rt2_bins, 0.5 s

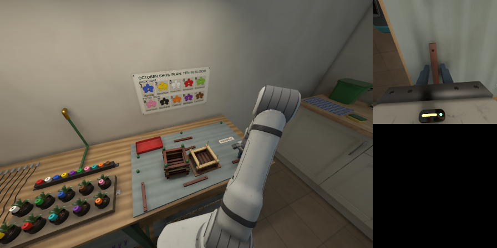R 424 -337 30, 0 0 -100, 100 8 0, 29. Camera 8 131 726, 77 -17 -62, -22 -98 0

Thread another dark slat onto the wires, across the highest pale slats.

0 128 128 126 128 128 128 255
